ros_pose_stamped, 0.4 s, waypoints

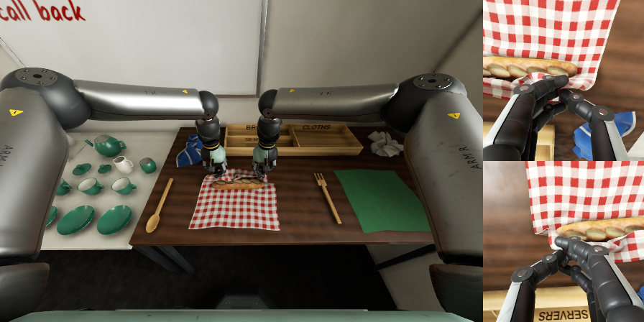R 575 -87 96, 2 1 -100, -1 100 1, 0, tips 0 -5 142, 23 -3 143, 0 11 148, -23 -2 143. L 575 106 94, 3 0 -100, 0 100 0, 0, tips 0 3 142, 23 -2 143, 0 -12 147, -23 -2 143. Base. Head 0 46. Camera 137 0 613, 69 0 -72, 0 -100 0
right_pose: {position: {x: 0.5753, y: -0.0874, z: 0.0959}, orientation: {x: -0.006, y: 1.000, z: 0.003, w: 0.010}}
right_gripper: {position: 0.0000}
right_thumb: {thumb_x: 0.0000, thumb_y: -0.0052, thumb_z: 0.1424}
right_index: {index_x: 0.0230, index_y: -0.0029, index_z: 0.1433}
right_middle: {middle_x: 0.0000, middle_y: 0.0109, middle_z: 0.1484}
right_ring: {ring_x: -0.0230, ring_y: -0.0024, ring_z: 0.1429}
left_pose: {position: {x: 0.5754, y: 0.1060, z: 0.0941}, orientation: {x: -0.001, y: 1.000, z: -0.001, w: 0.013}}
left_gripper: {position: 0.0000}
left_thumb: {thumb_x: 0.0000, thumb_y: 0.0033, thumb_z: 0.1420}
left_index: {index_x: 0.0230, index_y: -0.0018, index_z: 0.1433}
left_middle: {middle_x: 0.0000, middle_y: -0.0125, middle_z: 0.1473}
left_ring: {ring_x: -0.0230, ring_y: -0.0016, ring_z: 0.1432}
base: {forward: 0.0000, left: 0.0000, turn_left: 0.000}
head: {pan: 0.000, tilt: 0.799}

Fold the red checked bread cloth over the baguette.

right_pose: {position: {x: 0.5510, y: -0.0870, z: 0.0850}, orientation: {x: -0.006, y: 0.999, z: 0.003, w: 0.039}}
right_thumb: {thumb_x: 0.0000, thumb_y: 0.0044, thumb_z: 0.1374}
right_index: {index_x: 0.0230, index_y: -0.0030, index_z: 0.1433}
right_middle: {middle_x: 0.0000, middle_y: -0.0033, middle_z: 0.1431}
right_ring: {ring_x: -0.0230, ring_y: -0.0021, ring_z: 0.1436}
left_pose: {position: {x: 0.5519, y: 0.1056, z: 0.0832}, orientation: {x: 0.000, y: 0.999, z: -0.001, w: 0.043}}
left_thumb: {thumb_x: 0.0000, thumb_y: -0.0053, thumb_z: 0.1375}
left_index: {index_x: 0.0230, index_y: -0.0012, index_z: 0.1431}
left_middle: {middle_x: 0.0000, middle_y: -0.0009, middle_z: 0.1431}
left_ring: {ring_x: -0.0230, ring_y: -0.0014, ring_z: 0.1433}
base: {forward: 0.0000, left: 0.0001, turn_left: 0.000}
